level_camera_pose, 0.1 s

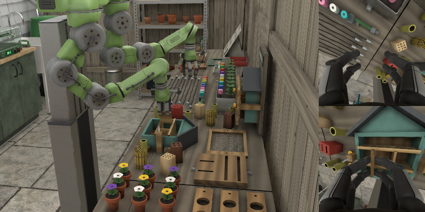R 10 630 1590, 8 95 29, -14 30 -94, 3, tips 19 -7 147, 18 11 146, -18 10 146, -18 -9 146. L 157 559 1977, 0 100 0, 30 0 -95, 56, tips 18 36 147, 18 -36 146, -18 -36 146, -18 36 146. Base. Camera 771, -1 35 94, 100 3 0
R502657648508595529486530406003t500500500i500500500m500500500r500500500 L539640744500600500530500405056t500500500i500500500m500500500r500500500 B500500500

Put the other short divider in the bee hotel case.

R503658647506595530485530406000t500513494i500482492m500483492r500515493
